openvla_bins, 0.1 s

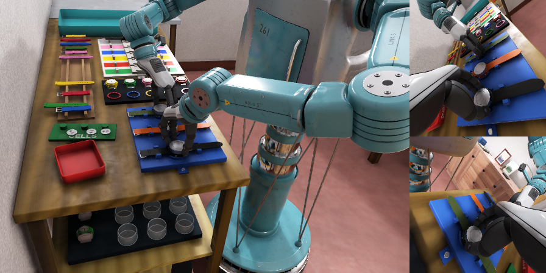R -120 -85 902, -11 81 57, 66 49 -57, 37, tips 16 21 124, 24 72 125, 6 73 125. L -64 20 766, -10 82 57, 66 48 -57, 37, tips 14 -21 124, 24 -73 125, 6 -72 125. Base. Camera 1297, 11 -81 -57

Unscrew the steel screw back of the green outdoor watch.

128 128 128 129 121 122 59 128 127 128 128 128 128 128 128 128 128 128 128 130 119 123 58 128 129 129 128 127 129 128 128 128 128 128 128
